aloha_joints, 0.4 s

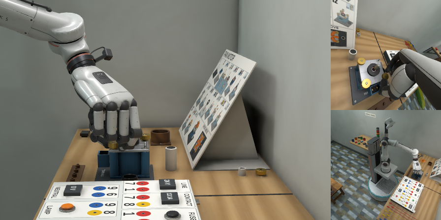R joints -25 -9 120 -58 69 64, 517 95 77, 0 1 -100, 77 -64 -1, 14, tips 24 39 157, 25 88 157, 9 61 105, -14 57 94, -30 56 84. Torso joints 302. Base. Camera 672 -1046 390, -3 98 -19, 100 4 0
[-0.440, -0.163, 2.096, -1.015, 1.202, 1.120, 0.10, 0.024, 0.039, 0.157, 0.025, 0.088, 0.157, 0.009, 0.061, 0.105, -0.014, 0.057, 0.094, -0.030, 0.056, 0.084, 0.302, 0.000, 0.000, 0.000]

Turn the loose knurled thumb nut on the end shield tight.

[-0.447, -0.124, 2.057, -1.019, 1.210, 1.126, 0.00, 0.029, 0.056, 0.151, 0.025, 0.087, 0.156, 0.009, 0.062, 0.105, -0.014, 0.057, 0.093, -0.030, 0.056, 0.085, 0.302, 0.000, 0.000, -0.001]
